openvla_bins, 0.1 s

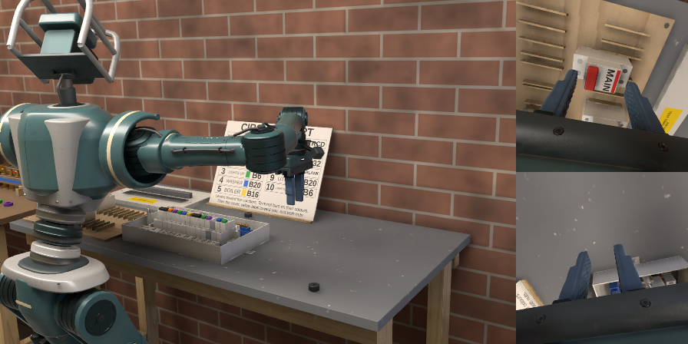R 97 69 1559, 3 97 23, -59 20 -78, 30. L -611 36 2025, 3 97 23, 59 -20 78, 58. Base. Camera 569, -3 -97 -23

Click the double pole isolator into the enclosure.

128 128 128 128 128 128 69 128 135 129 128 128 128 135 128 128 128
